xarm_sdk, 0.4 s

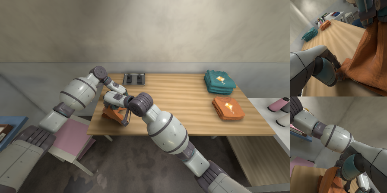R 585 206 151, 27 42 -87, 46 74 49, 0, tips 20 47 154, 31 65 156, 7 63 153. L 731 179 27, 0 -1 -100, 9 100 -1, 3, tips 23 -49 151, 31 -73 154, 6 -71 153. Base. Head 0 48. Camera 189 0 672, 67 0 -74, 0 -100 0
right.set_servo_cartesian([585.2, 205.7, 150.7, 150.3, 0.3, 148.0])
right.set_gripper_position(0)
right.move_thumb(20.3, 47.0, 153.7)
right.move_index(31.3, 65.5, 155.7)
right.move_middle(6.7, 62.5, 152.9)
left.set_servo_cartesian([730.9, 178.9, 27.0, -179.7, -0.2, 174.8])
left.set_gripper_position(18)
left.move_thumb(23.2, -48.6, 151.2)
left.move_index(30.6, -72.6, 154.3)
left.move_middle(6.2, -70.5, 152.9)
base.move(0.0, 0.0, 0.0)
head.move(0.0, 48.0)

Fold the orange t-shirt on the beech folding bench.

right.set_servo_cartesian([585.1, 205.6, 150.4, 150.4, 0.3, 148.0])
right.move_thumb(25.1, 77.6, 141.2)
right.move_index(28.4, 43.1, 145.9)
right.move_middle(6.9, 56.5, 149.6)
left.set_servo_cartesian([736.8, 178.8, 49.5, -179.7, -0.2, 174.8])
left.set_gripper_position(0)
left.move_thumb(24.8, -70.6, 142.2)
left.move_index(29.5, -54.7, 147.2)
left.move_middle(6.5, -64.4, 150.0)
base.move(0.0, -0.1, 0.0)
